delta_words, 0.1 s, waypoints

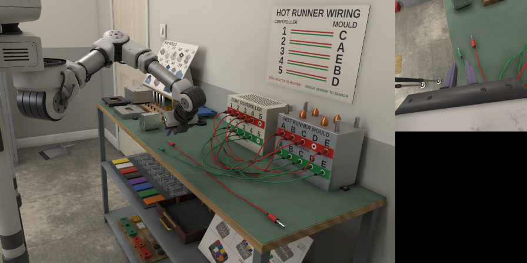R -81 402 1174, -33 70 63, 88 0 47, 19. Base. Camera 505, 1 32 95, 100 -3 0

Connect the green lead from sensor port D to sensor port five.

R left 17 down 46 away 24 ccw 3 B500500500
